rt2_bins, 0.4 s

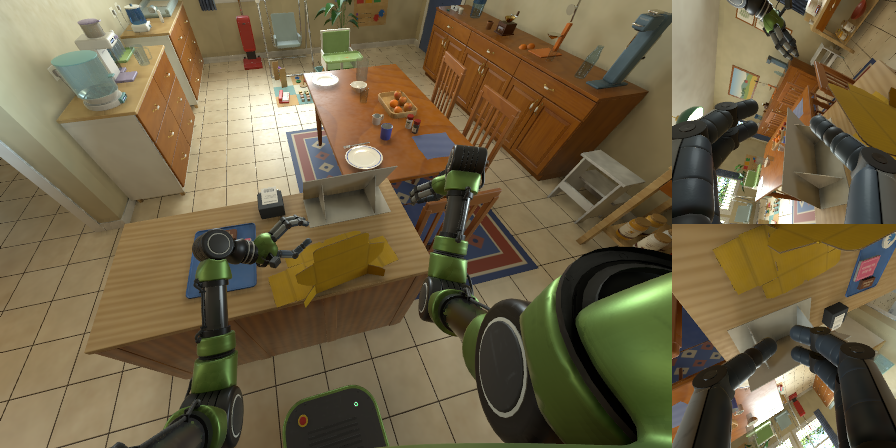R 603 -423 1201, 37 42 -83, -1 89 45, 12, tips 0 -16 146, 12 14 147, -12 14 147. L 539 -37 1236, 31 -95 -6, -33 -4 -94, 50, tips 0 34 145, 12 -33 147, -12 -33 146. Base. Head -14 52. Camera 107 -20 1824, 59 -15 -79, -25 -97 0

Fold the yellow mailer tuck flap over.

0 128 128 128 128 128 128 230 128 128 128 128 128 128 128 128 128 131 114 120 161 87 101 153 128 128 128 128 128 128 128 128 128 128 128 128 128 128
